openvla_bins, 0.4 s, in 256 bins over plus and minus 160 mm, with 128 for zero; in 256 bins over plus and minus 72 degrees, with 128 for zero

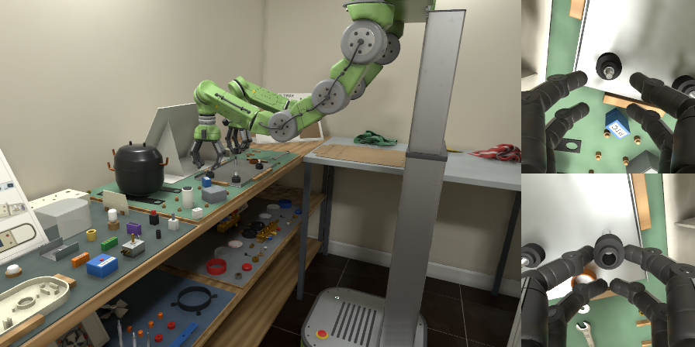R -91 -103 1515, -2 96 30, -78 -20 60, 24, tips 18 -19 147, 18 21 146, -18 9 143, -18 -9 143. L -192 -34 1310, -2 96 29, 99 7 -16, 40, tips 18 28 147, 18 -28 147, -18 -28 147, -18 28 147. Base. Camera 1248, 2 -96 -29

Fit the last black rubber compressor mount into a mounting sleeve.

127 129 127 128 128 128 19 128 128 128 128 128 128 128 128 128 128 128 128 128 128 128 128 128 128 81 128 128 128 128 128 128 128 128 128 128 128 128 128 128 128
